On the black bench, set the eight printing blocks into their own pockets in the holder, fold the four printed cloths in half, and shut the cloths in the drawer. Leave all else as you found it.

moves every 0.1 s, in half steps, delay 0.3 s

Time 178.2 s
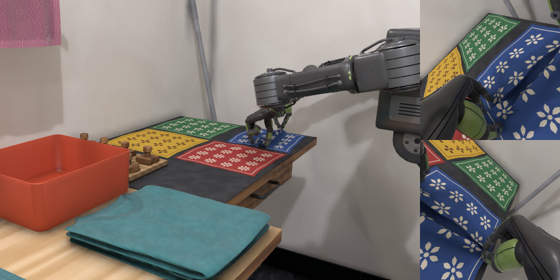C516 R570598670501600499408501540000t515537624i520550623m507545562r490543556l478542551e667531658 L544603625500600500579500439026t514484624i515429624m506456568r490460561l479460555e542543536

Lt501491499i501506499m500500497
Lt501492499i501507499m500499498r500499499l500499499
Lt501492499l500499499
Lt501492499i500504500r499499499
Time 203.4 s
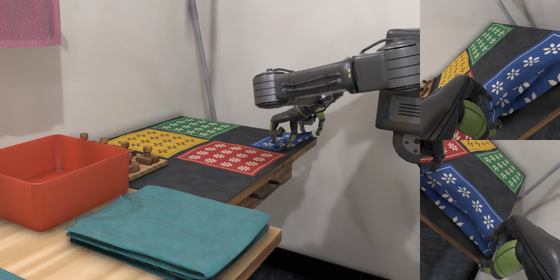C516 R597600654504600498408505539021t515522625i515573626m506544574r490541566l478539560e691529655 L562600613488599507579514440023t515480624i515427625m506456574r490460566l478461559e541543534

R498472498 L500474496
R500478498 L500476498
R500484498 L500484498
hold
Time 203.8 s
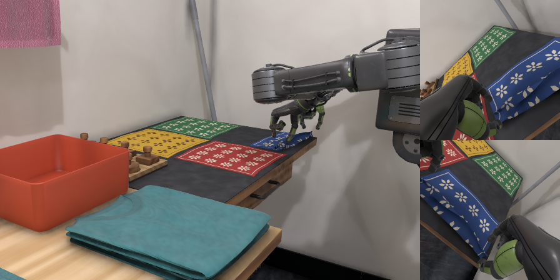C516 R596594654504600498408504540021t515522625i515573626m506544574r490541566l478539560e691528654 L562594614488599507579514440023t515480624i515427625m506456574r490460566l478461559e541540535

hold
R498498496 L498498496
R485498488 L487498488
R472498479 L474498479
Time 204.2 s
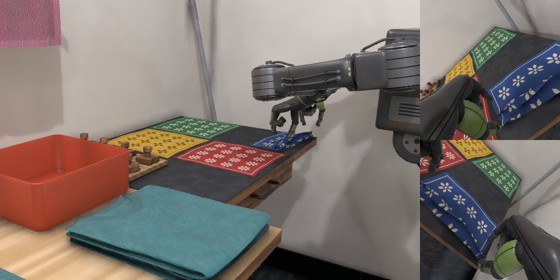C516 R596592654504600498408505540021t515522625i515573626m506544574r490541566l478539560e692527654 L562592614488599507579514440023t515480624i515427625m506456574r490460566l478461559e540539535

R457498471 L460498467498500498500
R444498463 L451498458
R439498458502500502500 L445496455498500496500e469498442
R439498458 L443496455
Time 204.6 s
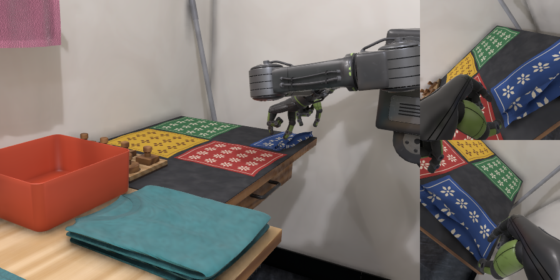C516 R592592651504600498408505539021t515522625i515573626m506544574r490541566l478539560e688528655 L558592611488599507579513440023t515480624i515427625m506456574r490460566l478461559e538538532

R437496458e427506507 L443498453498500496500
R437496458 L443498453
R437496458 L441496453498500498500
R437498456500500502500 L441496453498502496500
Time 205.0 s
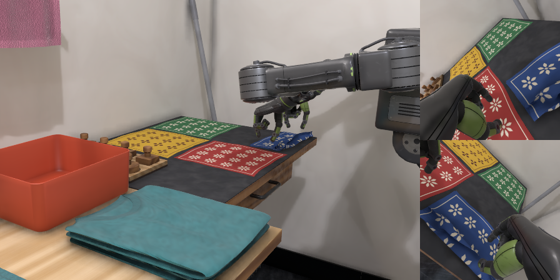C516 R578592642503600498408504540021t515522625i515573626m506544574r490541566l478539560e674531658 L546591601491599505579511440023t515480624i515427625m506456574r490460566l478461559e531537519

R435498456 L441498453498502496500
R435498458 L441498453498500498500
R437498458502500502500 L441498453498500498500
R437498456e428504479 L443498453497500496500
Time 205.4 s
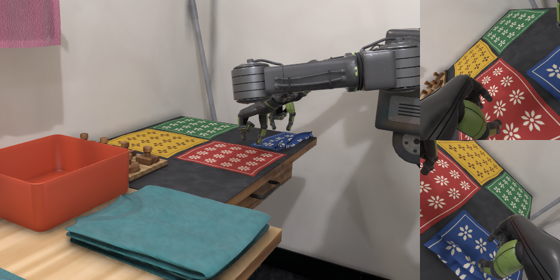C516 R564591634503600498408503540021t515522625i515573626m506544574r490541566l478539560e657533658 L533591591494600504579507439023t515480624i515427625m506456574r490460566l478461559e526535505

R437498456e426500475 L443496455
R437498458 L441498455498500498500
R438500460 L443502455498500496500
R442506461502500502500 L447508457498500496500
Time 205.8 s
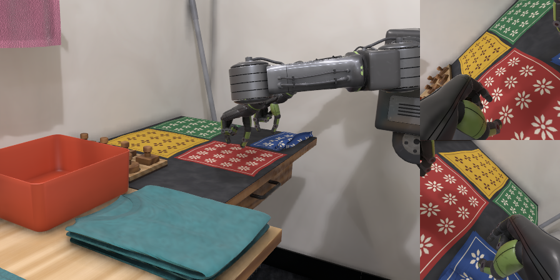C516 R549591624502600499408502539021t515522625i515573626m506544574r490541566l478539560e641535654 L520591581496600502579504439023t515480624i515427625m506456574r490460566l478461559e525532491

R457522471 L462522467
R476538483 L480538481
R493540495 L495538493
R500530500 L500528500
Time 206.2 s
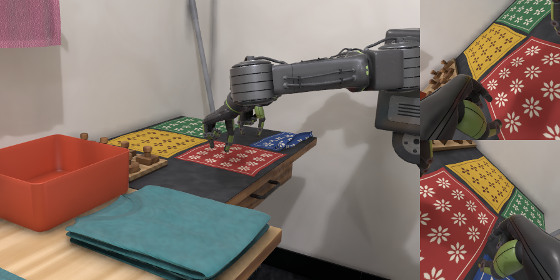C516 R536593616501600500408501539021t515522625i515573626m506544574r490541566l478539560e626537647 L508593571499600501579501439023t515480624i515427625m506456574r490460566l478461559e525531480

R504516500 L504516500
hold
R502498500
hold
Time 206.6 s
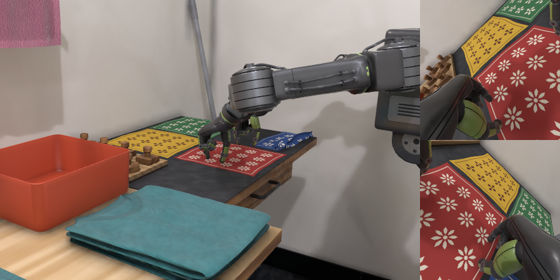C516 R533601614501600500408501540021t515522625i515573626m506544574r490541566l478539560e623541643 L506601569499600501579501439023t515480624i515427625m506456574r490460566l478461559e526534479

hold
hold
L504496502
R504498502 L503496504
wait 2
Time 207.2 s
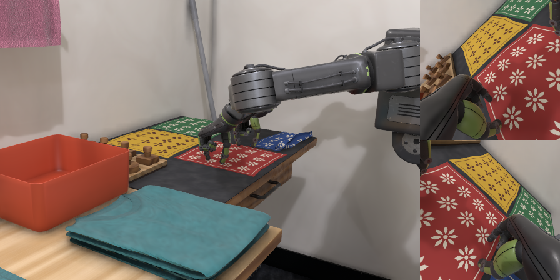C516 R533601614501600500408501540021t515522625i515573626m506544574r490541566l478539560e623542643 L506601569499600501579501439023t515480624i515427625m506456574r490460566l478461559e526535479

hold
R502502500 L502502498
R502508500 L502508498
R502514500 L502514500
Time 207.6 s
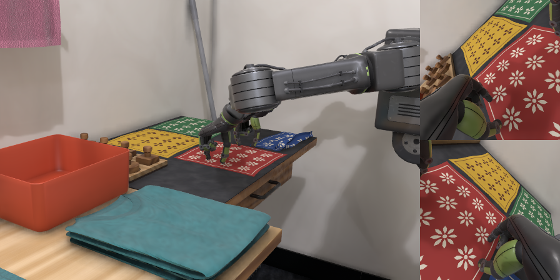C516 R534601615501600500408501540021t515522625i515573626m506544574r490541566l478539560e623542643 L506601570499600501579501439023t515480624i515427625m506456574r490460566l478461559e525535479

R502516498 L502516500
R504516498i500501500 L502514500
R504514498 Lt500496500i500504500
R502512500t500499500 Lt501489498i501511498m500500497r500500497l501500498
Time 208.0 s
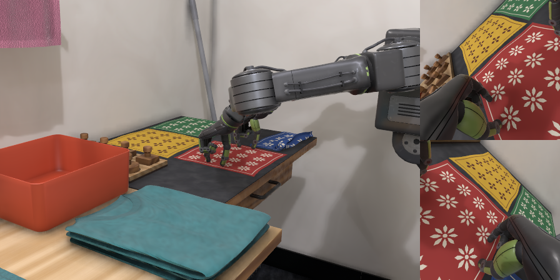C516 R533603615500600500408500540021t515521625i515572626m506544574r490541566l478539560e623543643 L506603570499600501579501439023t515480624i515427625m506456574r490460566l478461559e526536480

R502510500 L500510498t502483497i502517496
L500508498m500500497r500500497l501500497
Lt502486498i500505499m500500497r500500497
R502508498i500501500 L496504502t501505501i498486503m500501503r500500502l500500502
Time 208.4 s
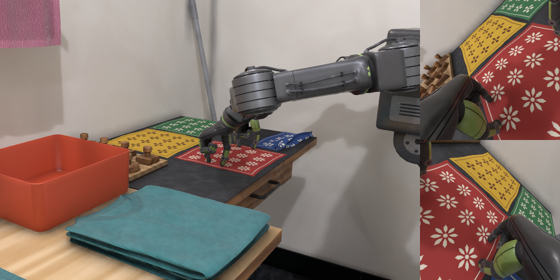C516 R533603615500600500408500540021t515522625i515572625m506544574r490541566l478539560e623543643 L507603570499600501579501439020t514479624i515432624m506456572r490460564l479461558e526536480

Rt500499499 Lt501508502i498485504r500499503l500500502
Lt501509501
L502506498t501507501i500495501m500499502r500500502l500500502
R504506498 Lt501507501i500495501
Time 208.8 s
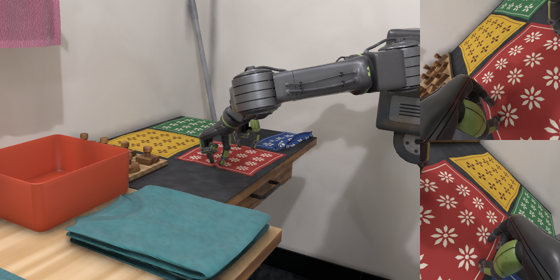C516 R533603615500600500408500540021t515521625i515572625m506544574r490541566l478539560e623543643 L506603570499600501579501439013t515474623i516435624m507457572r490460564l479461557e526536480

Rt500503500i500497500l501500499 Lt501507501i500494500l500500501
Rt501508499i501492499m500500498r500500498l501500498 Lt501508501i499493500
Rt501513498i502487497m500500497r500500497l501500497
Rm500500497 Li499496501
Rt500504500i501492499m500500497r500500497l501500497 Lt501508502
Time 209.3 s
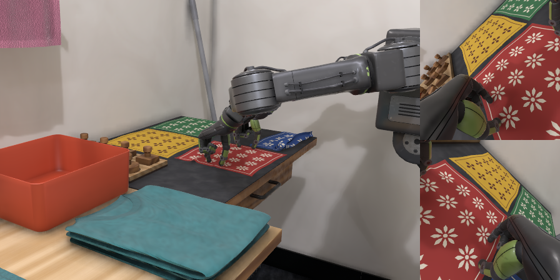C516 R533603615500600500408500540022t515521624i515572625m506544574r490541566l479539560e623543643 L506603570499600501579502439018t515477624i516430625m507456575r490460566l479461560e526536480

R504504498500500500500t500500501i499500501m500500497r500500497 L505506495498500500500i500499501
Rt500498501i499503501m500500497l500500498 L504508497498500498500t501508501
R504506500i499502501m500500497r499500497l500501498 Lt501509501i500501500
Rt500497501i499502501m500500499r499501499 L504508497
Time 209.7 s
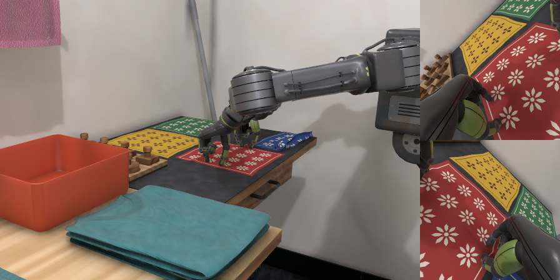C516 R534603615501600500408501540006t516531622i517560623m506544570r490540563l479539556e623543643 L506603570499600501579502439022t515478624i515425626m507456575r490460566l479461560e526536480

Ri499503501m500500501l500501501 Li500501500
R504508500500500500500i499503501m500500502r500501502l500500502
Rm500500503r500500502l500499502 Lt501508500
Rm500500503r500500502l500499502 Li500502499
Rt500496501r500500502
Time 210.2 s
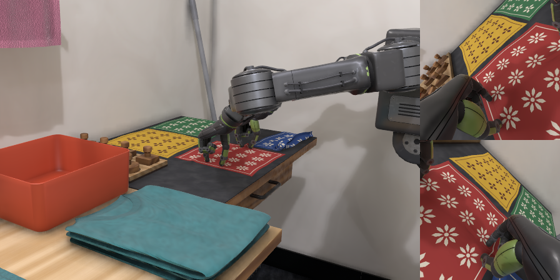C516 R533603615500600500408500540006t515531623i516561624m506544568r490541560l479540554e623544643 L506603570499600501579501439023t515479625i515426626m507456575r490460566l479461560e526536480

Rm500500502r500500502l501500502
Lt500505501i500503500
hold
Rm500500501 Lt500504501
Rt500501500i500499500
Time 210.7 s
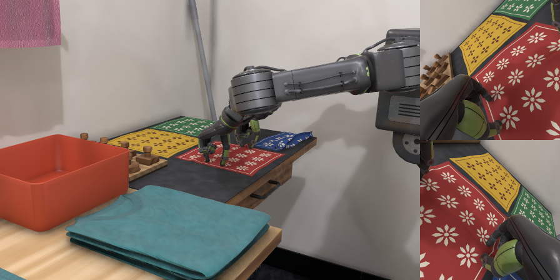C516 R533603615500600500408500539006t515531623i516561624m507543572r490541564l479539558e623544643 L506603570499600501579501439024t515481625i515427625m507456575r490460566l479461560e526536480

Rt501505499i501495499m500500497r500500497l500500498
R504506500 Lt500504500
Rt501506499i501495499m500500497l500500498
Ri500496499m500500497r500500497l501501498 Lt500503500
Rm500500497l501501498
Rt501506499i500498500m500500497r500501497l500501498
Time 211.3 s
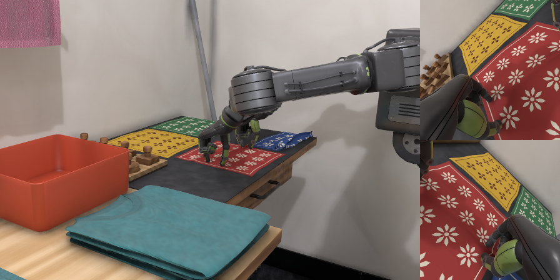C516 R534603615500600500408500540003t515532623i517558623m507543569r490541562l479540556e623544643 L506603570500600501579501439023t515480625i515427625m507456575r490460566l479461560e526536480

Rm500500497r500501497l500500498 Lt500502500i501502500
Rt500506499i500498500l500500498
Rt500506499m500501498r500501498l500501498
Rt500507499 L504508497t500501500
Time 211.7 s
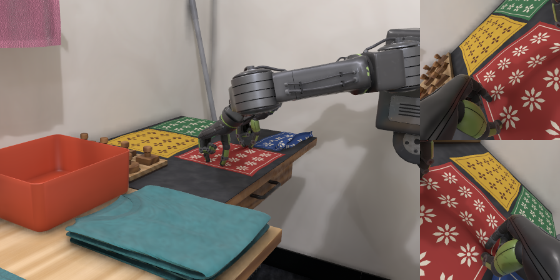C516 R534603614500600500408500539001t515533623i517555623m507543566r490541559l479541553e623544643 L506603570499600501579501439023t515480624i515427625m507456575r490460566l479461560e526536480

Ri500498500m500501499r499501499
Rt501508499 L504510497498500498500
Rt501508498i500498499 Li500503499
Rt501509498i501497499 L504508498t499500500
R500506502
Ri500498500 L502508496i501504500
L502508496
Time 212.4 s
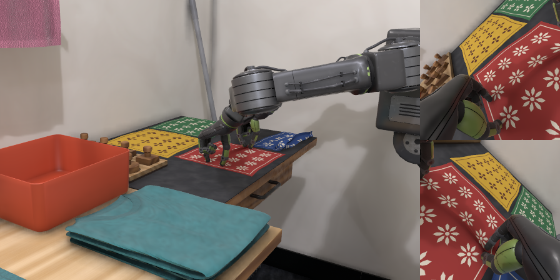C516 R534603614500600499408501539000t515535624i517551622m507545563r490543556l478542551e623544643 L506603570500600501580501439023t515480624i515427625m507456575r490460566l479461560e526536480

Lt500500501
R500504502t501510497i500498499 Lt500499501
hold
hold
R502506502
Lt500499500
L502508496
Lt500499499i500502500
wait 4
Lt500498500
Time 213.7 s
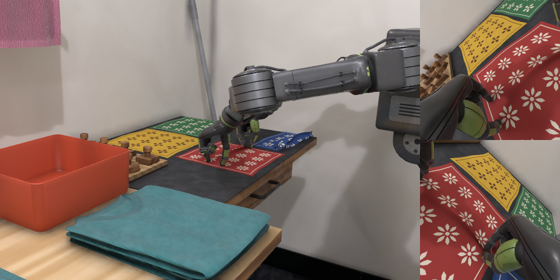C516 R534603614500600500408500539000t515536624i517551623m507545563r490543556l478542551e623544643 L506603570500600501579501439022t515480624i515428625m507456575r490460566l479461560e526536480

hold
Li499501500
hold
hold
Lt500498500
hold
Lt500497500i500501500
hold
R500508502
hold
R502506502
hold
Lt501498500
hold
hold
Li501501500
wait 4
Li500501500
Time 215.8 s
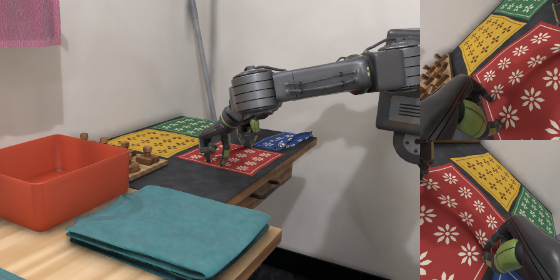C516 R534603614500600500408500539000t515536624i517551623m507545563r490543556l478542551e623544643 L506603570500600501579501439022t515479625i515428625m507456575r490460566l479461560e526536480

R500508502
Lt500497499
R502506502
Lt500498499i499501500
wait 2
L502508496
Lt500501500
Lt500501501
hold
Lt500501501
Lt500502500
hold
Lt500503500
hold
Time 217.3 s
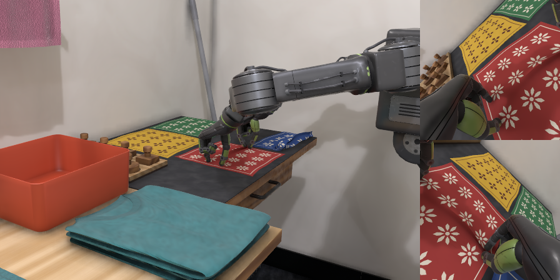C516 R534603614500600500408500539000t515536624i517551623m507545563r490543556l478542551e623544643 L506603570500600501579501439020t515477624i515428625m507456575r490460566l479461560e526536480

Lt500503501i500499500
hold
Lt500504501
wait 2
Lt500505501
hold
Lt500506501
Li501498500
Lt500507500
hold
Li500499501
Lt499507501
Li499498501
hold
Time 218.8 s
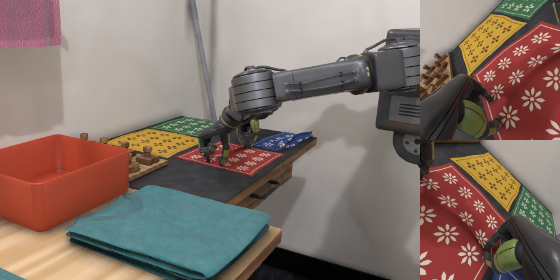C516 R534603614500600500408500539000t515536624i517551623m507545563r490543556l478542551e623544643 L506603570500600501580500439021t516478624i516428625m507456575r490460566l479461560e526536480

Lt500503500
L502508496
Lt500502500
hold
Lt500501500
hold
Lt501500500i499497500
hold
Lt501499500
hold
hold
Lt501498500i500498500
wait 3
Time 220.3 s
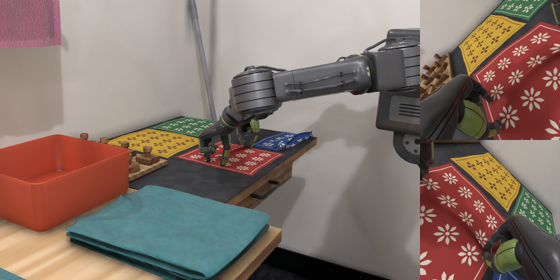C516 R534603614500600500408500539000t515536624i517551623m507545563r490543556l478542551e623544643 L506603570500600501579501439024t515480624i515427625m507456575r490460566l479461560e526536480

Lt501498501
Lt501497501
hold
Lt501497500
L500506498
Li499500501
Lt501498499
Li500500501
Lt501498499
Lt500500499
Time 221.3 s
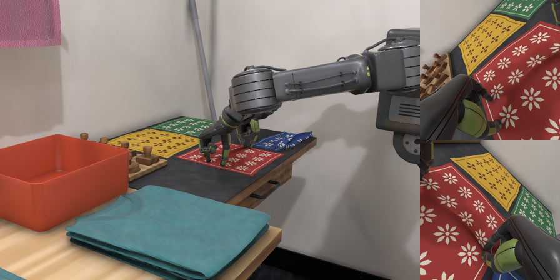C516 R534603614500600500408500539000t515536624i517551623m507545563r490543556l478542551e623544643 L506603570500600500579500439023t515479625i515427626m507456575r490460566l479461560e526536480

Lt500501500i500499500
L502508498
hold
L502508496t500501500
hold
Lt499501500i499499499
hold
Lt499501501
Li500499500
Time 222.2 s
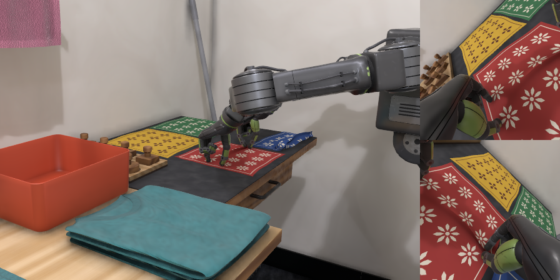C516 R534603614500600500408500539000t515536624i517551623m507545563r490543556l478542551e623544643 L506603570499600501579501439021t515478624i515428626m507456575r490460566l479461560e526536480

Lt500502501
hold
Lt499503500i500500501
hold
Lt499504500
hold
Lt500503500
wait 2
Li500499500
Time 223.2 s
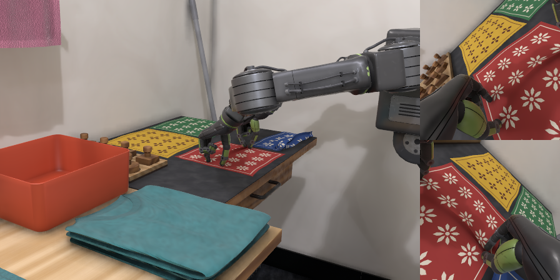C516 R534603614500600500408500539000t515536624i517551623m507545563r490543556l478542551e623544643 L506603570500600501579501439022t515479624i515428625m507456575r490460566l479461560e526536480

hold
hold
L502508496
Lt500502501
hold
hold
hold
Lt500502500
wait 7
Li500499501
hold
hold
L502508496
hold
hold
Li500498500
hold
Lt500501500
Li500498500
hold
hold
hold
hold
hold
hold
Li499499500
hold
hold
L500506496
hold
L500504496
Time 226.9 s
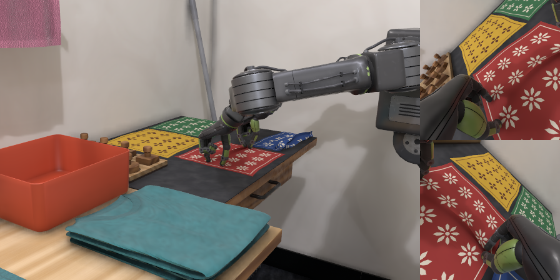C516 R534603614500600499408500539000t515536624i517551623m507545563r490543556l478542551e623544643 L506603570500600501579501439022t515479624i515427625m507456575r490460566l479461560e526536480

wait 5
Lt500502501
hold
Li500500501
hold
hold
Lt500502500
L502504496i500499500
hold
hold
L500504498i500500499
Lt500500499
hold
hold
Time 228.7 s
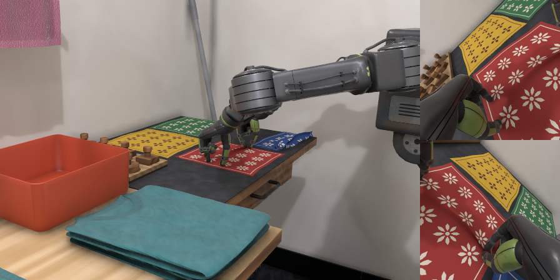C516 R534603614500600500408500539000t515536624i517551623m507545563r490543556l478542551e623544643 L506603570500600501579501439023t515480625i515427626m507456575r490460566l479461560e526536480

hold
hold
Lt500499500
L502504498
Li499500501
Lt500498501
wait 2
L500504496
hold
Lt500499499i500501500
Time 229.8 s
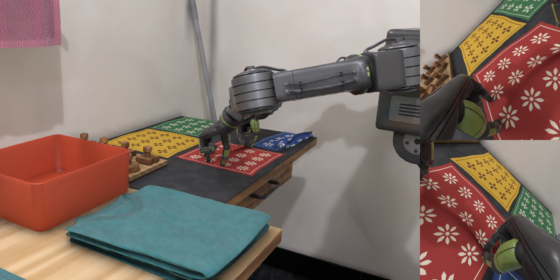C516 R534603614500600500408500539000t515536624i517551623m507545563r490543556l478542551e623544643 L506603570500600501579500439022t515479625i515427626m507456575r490460566l479461560e526536480

hold
hold
L500502498
Lt500501500
L500504496
hold
Li500500499
hold
hold
hold
L502504498
hold
Li500501501
hold
Lt500501501
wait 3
